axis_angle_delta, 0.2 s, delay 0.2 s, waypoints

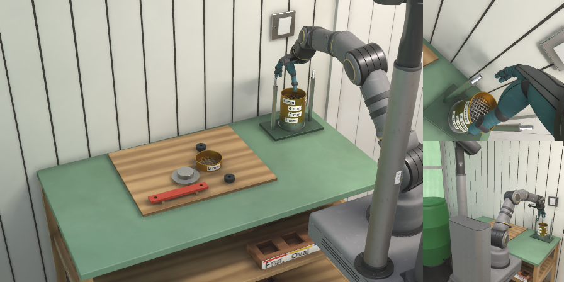R 636 -12 175, 0 0 -100, 100 -1 0, 81, tips 13 -15 101, 18 93 102, 3 93 103. Base. Camera -918 964 1096, 77 -36 -53, -42 -91 -1

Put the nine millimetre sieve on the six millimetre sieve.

position: -2.1 9.8 1.0; rotation: 0.01 -0.01 1.00 4.5; thumb: 0.1 -0.1 0.0; index: 0.0 0.0 0.0; middle: 0.0 0.1 0.0
base: 0.0 0.0 0.0
